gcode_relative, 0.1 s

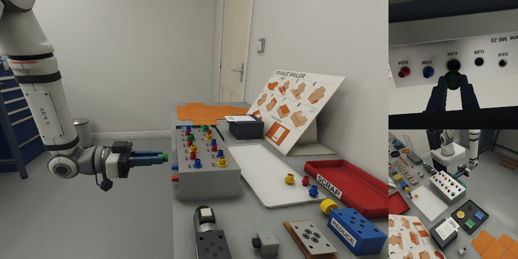R 460 -242 860, 3 -100 -3, 100 3 2, 18. Base. Camera -20 -276 1114, 93 -12 -34, -13 -99 1

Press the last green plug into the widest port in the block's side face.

G91 G1 X0.6 Y0.1 Z-1.6 A-0.2 B0.2 C-0.2 S0.5
